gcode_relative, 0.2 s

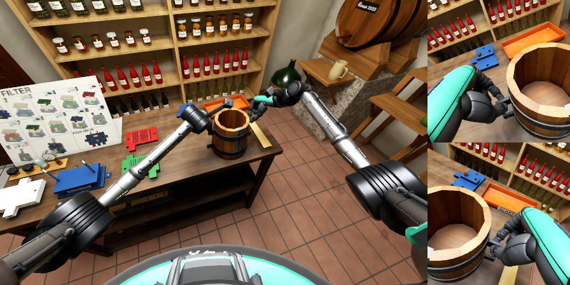R 601 -194 980, -12 32 -94, 95 32 -1, 0, tips 15 40 124, 16 57 126, 6 44 74, -10 40 66, -21 39 60. L 543 -20 979, 11 -32 -94, -95 -32 0, 0, tips 15 -39 125, 16 -58 126, 6 -44 74, -10 -40 66, -22 -39 60. Base. Head -3 50. Camera 81 -5 1467, 64 -4 -77, -6 -100 0

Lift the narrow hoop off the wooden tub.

T1 G91 G1 X0.0 Y-0.3 Z18.7
T1 M100 (thumb) 3.7 23.6 -16.2
T1 M100 (index) 5.3 -22.7 -17.7
T1 M100 (middle) 0.0 0.0 -1.0
T1 M100 (ring) 0.0 0.0 -1.0
T1 M100 (little) -0.1 0.0 -1.1
T2 G91 G1 X0.4 Y-0.1 Z18.7 A0.0 B0.0 C0.0 S0.4
T2 M100 (thumb) 0.5 -6.1 -3.8
T2 M100 (index) 1.2 8.2 -3.9
T2 M100 (middle) -0.7 0.0 -1.1
T2 M100 (little) 0.3 0.3 -1.3
